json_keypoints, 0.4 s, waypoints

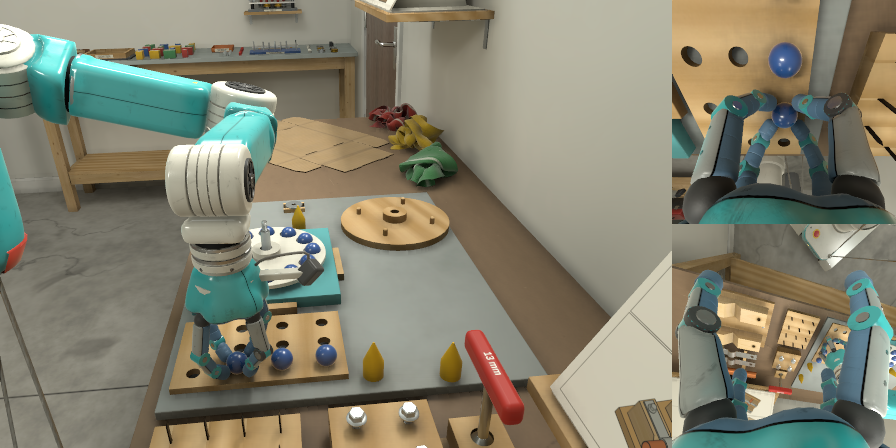R 405 -110 321, 0 0 -100, 0 100 0, 126, tips 0 -73 123, 72 0 123, 0 72 123, -72 0 123. L 444 176 35, 0 0 -100, 96 -26 0, 24, tips 0 19 123, 19 0 123, 0 -18 123, -19 0 123. Base. Camera 732 -188 425, -37 82 -45, 92 40 -2
{"right": {"points": [404.9, -110.4, 440.8, 404.7, -183.5, 320.8, 404.6, -37.4, 320.8], "thumb": [0.0, -72.6, 123.2], "index": [72.4, 0.0, 123.3], "middle": [0.0, 72.4, 123.3], "ring": [-72.4, 0.0, 123.3]}, "left": {"points": [443.7, 176.3, 155.0, 465.4, 170.4, 35.1, 422.5, 182.1, 34.9], "thumb": [0.0, 19.4, 122.6], "index": [18.5, 0.0, 123.1], "middle": [0.0, -18.5, 123.3], "ring": [-19.3, 0.0, 122.8]}, "base": [0.0, 0.0, 0.000]}

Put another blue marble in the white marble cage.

{"right": {"points": [404.6, -110.4, 440.9, 404.5, -183.4, 320.9, 404.5, -37.3, 320.9]}, "left": {"points": [443.3, 176.8, 170.7, 456.7, 173.0, 50.7, 430.3, 180.4, 50.7], "thumb": [0.0, 17.9, 121.6], "index": [12.9, 0.0, 121.4], "middle": [0.0, -13.0, 121.6], "ring": [-14.6, 0.0, 121.2]}}
